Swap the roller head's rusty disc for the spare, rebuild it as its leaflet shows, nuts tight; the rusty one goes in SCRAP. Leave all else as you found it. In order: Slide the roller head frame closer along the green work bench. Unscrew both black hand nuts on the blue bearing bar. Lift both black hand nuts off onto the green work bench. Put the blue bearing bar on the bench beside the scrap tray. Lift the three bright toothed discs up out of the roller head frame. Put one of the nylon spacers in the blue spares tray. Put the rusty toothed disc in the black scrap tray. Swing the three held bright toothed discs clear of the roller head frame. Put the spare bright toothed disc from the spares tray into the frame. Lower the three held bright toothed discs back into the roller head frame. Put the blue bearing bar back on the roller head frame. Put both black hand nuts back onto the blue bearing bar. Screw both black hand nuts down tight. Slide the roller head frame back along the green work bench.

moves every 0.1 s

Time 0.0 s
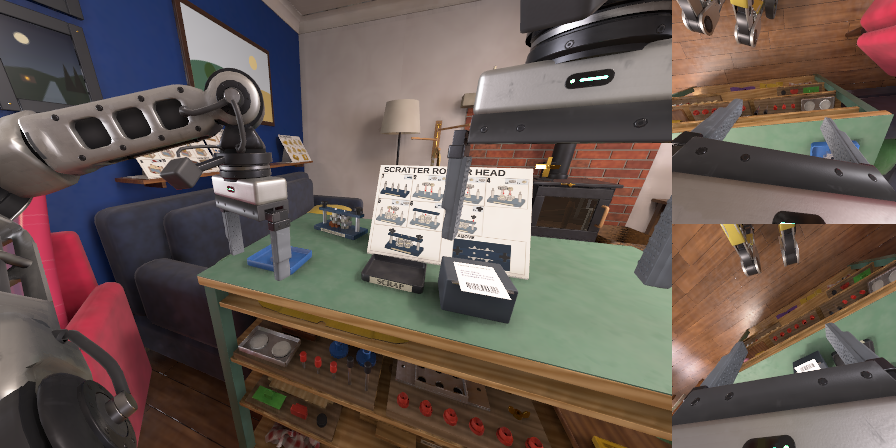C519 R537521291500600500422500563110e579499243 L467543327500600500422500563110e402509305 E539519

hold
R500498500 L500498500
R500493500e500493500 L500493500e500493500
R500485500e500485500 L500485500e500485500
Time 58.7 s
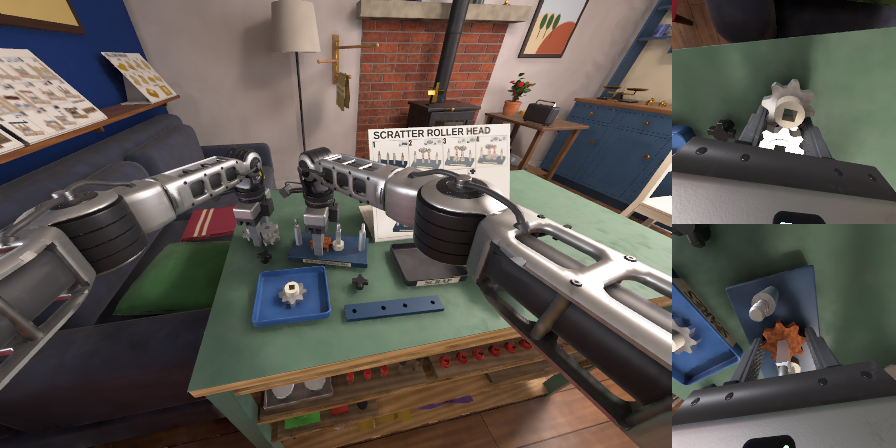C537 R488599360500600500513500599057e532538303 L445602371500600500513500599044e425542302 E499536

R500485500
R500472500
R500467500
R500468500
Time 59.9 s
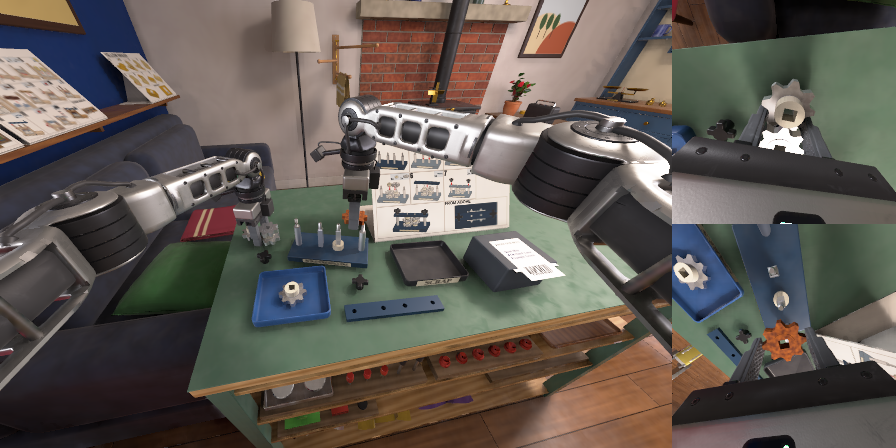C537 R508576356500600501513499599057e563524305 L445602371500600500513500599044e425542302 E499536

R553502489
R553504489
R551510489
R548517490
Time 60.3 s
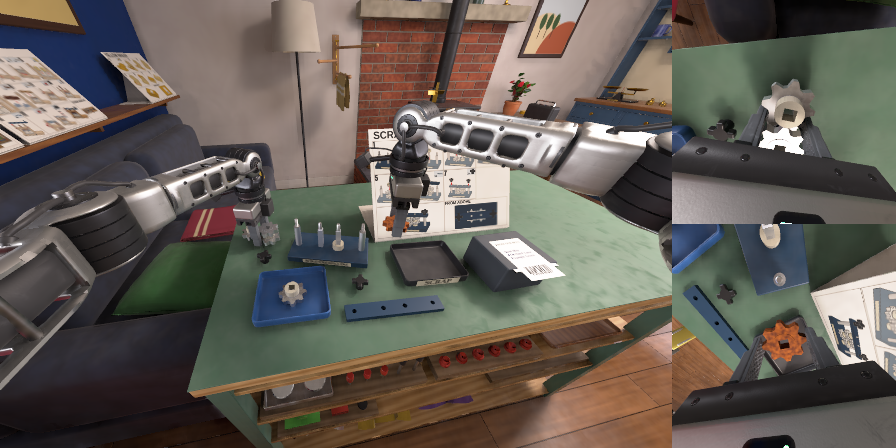C537 R534578351500600501513499599057e584526299 L445602371500600500513500599044e425542302 E499536

R547522491
R546523491
R534516492
R515507496
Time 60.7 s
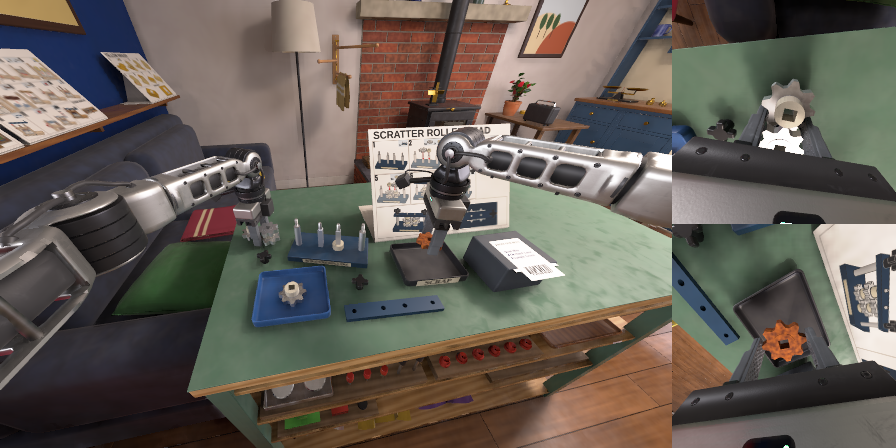C537 R552587347500600500513500599057e598530291 L445602371500600500513500599044e425542302 E499536

hold
hold
hold
R501518500e499503501
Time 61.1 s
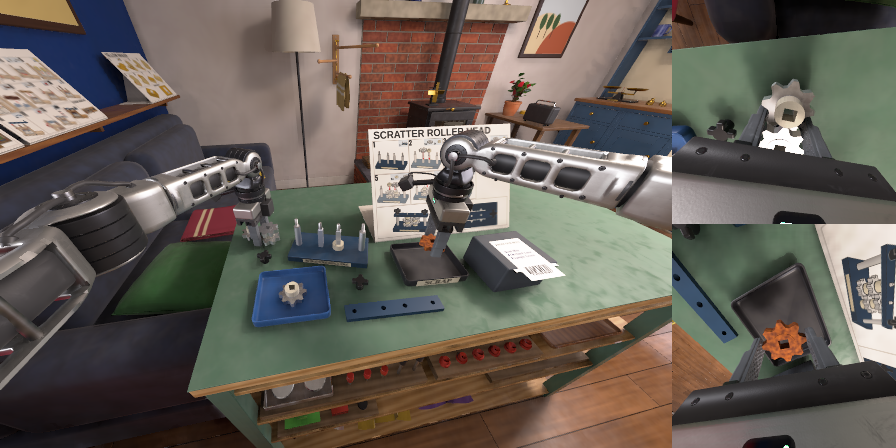C537 R553588347500600500513500599057e598530291 L445602371500600500513500599044e425542302 E499536

R501536500
R501537499
R500526499
R500513499
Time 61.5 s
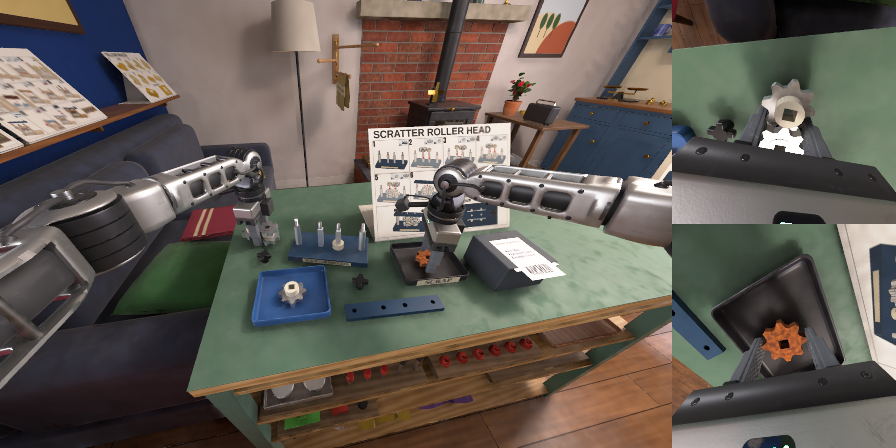C537 R553601347500600500513500599057e598535291 L445602371500600500513500599044e425542302 E499536

R500504500
hold
hold
R500499500500500500511
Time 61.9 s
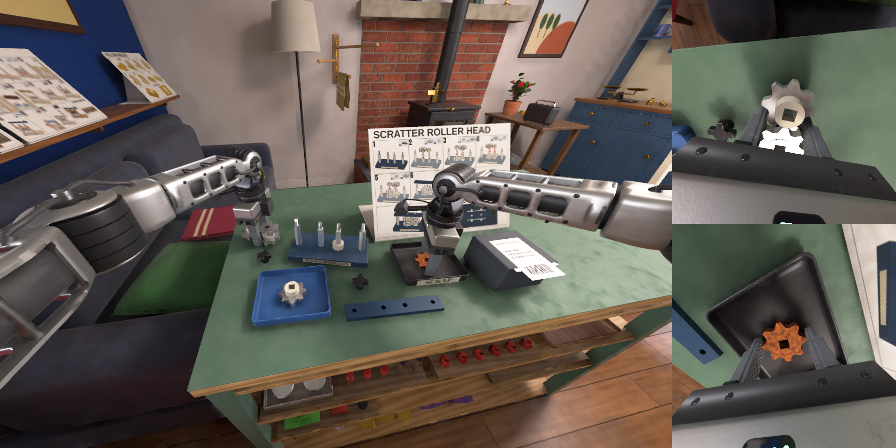C537 R553603347500600500513500599057e597535291 L445602371500600500513500599044e425542302 E499536

hold
hold
R500500499
R499497499
R497480499
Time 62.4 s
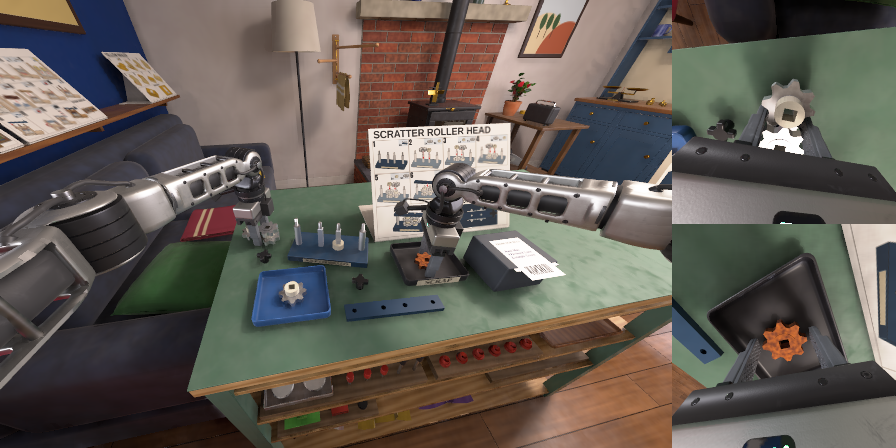C537 R553602347500600500513500599068e597535291 L445602371500600500513500599044e425542302 E499536

R492463498500499500500
R479462493500498500503
R466470489500497500504
R460474488500496500500
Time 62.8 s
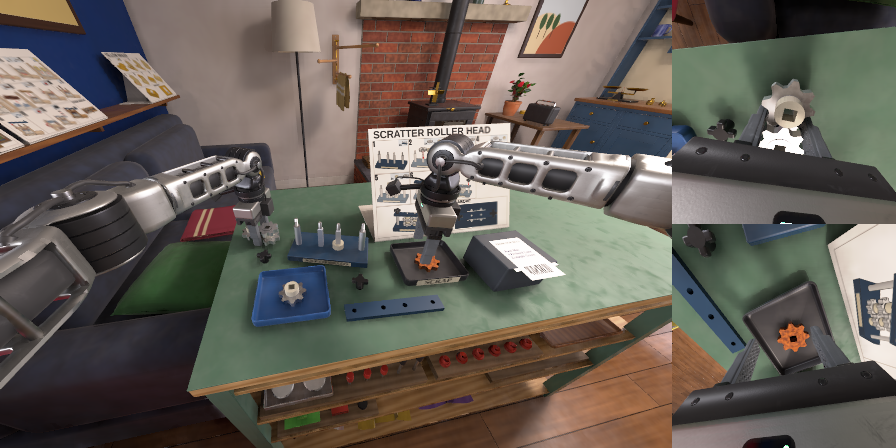C537 R544587345500600500510500599072e595529293 L445602371500600500513500599044e425542302 E499536

R459474489500496500500
R459476488499496500500
R457480487499495500500
R456488487500495500500
